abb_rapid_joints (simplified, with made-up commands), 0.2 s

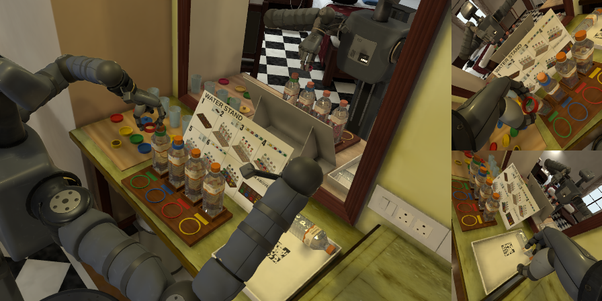R joints 97 86 -64 87 109 -92 -28, 442 -501 311, 0 0 -100, 82 57 0, 24, tips 15 20 124, 15 74 126, 6 44 74, -10 40 66, -22 39 60. L joints 92 28 -67 121 68 -100 71, 455 34 251, 0 1 -100, -97 26 0, 34, tips 15 -22 124, 24 -71 126, 7 -71 125, -10 -43 56, -22 -42 51. Torso joints 641. Base. Camera -126 -820 966, 59 53 -62, 71 -70 7
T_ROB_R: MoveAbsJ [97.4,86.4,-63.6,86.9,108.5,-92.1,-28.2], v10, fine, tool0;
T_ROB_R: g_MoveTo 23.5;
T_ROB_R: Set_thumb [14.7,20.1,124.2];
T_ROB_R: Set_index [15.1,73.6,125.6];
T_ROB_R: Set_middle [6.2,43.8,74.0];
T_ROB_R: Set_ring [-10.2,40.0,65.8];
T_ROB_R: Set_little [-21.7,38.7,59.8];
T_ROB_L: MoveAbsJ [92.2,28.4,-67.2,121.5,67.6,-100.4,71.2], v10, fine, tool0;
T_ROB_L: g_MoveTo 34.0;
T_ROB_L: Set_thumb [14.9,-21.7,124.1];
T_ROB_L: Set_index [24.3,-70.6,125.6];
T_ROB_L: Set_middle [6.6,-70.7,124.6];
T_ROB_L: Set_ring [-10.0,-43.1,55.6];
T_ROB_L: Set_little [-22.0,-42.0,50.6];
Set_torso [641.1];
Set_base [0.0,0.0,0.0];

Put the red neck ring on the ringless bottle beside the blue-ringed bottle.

T_ROB_R: MoveAbsJ [97.4,86.3,-63.6,86.8,108.5,-92.1,-28.2], v10, fine, tool0;
T_ROB_R: Set_thumb [14.7,20.2,124.2];
T_ROB_R: Set_index [14.9,73.4,124.8];
T_ROB_R: Set_middle [6.2,43.8,73.6];
T_ROB_R: Set_ring [-10.3,40.0,65.8];
T_ROB_R: Set_little [-21.4,38.6,59.9];
T_ROB_L: MoveAbsJ [94.7,19.7,-70.3,113.6,65.9,-99.9,73.2], v300, fine, tool0;
T_ROB_L: g_MoveTo 19.1;
T_ROB_L: Set_thumb [16.6,-34.5,121.3];
T_ROB_L: Set_index [23.3,-63.6,124.1];
T_ROB_L: Set_middle [6.5,-66.3,123.5];
T_ROB_L: Set_ring [-10.1,-43.3,55.5];
T_ROB_L: Set_little [-21.3,-41.1,51.0];
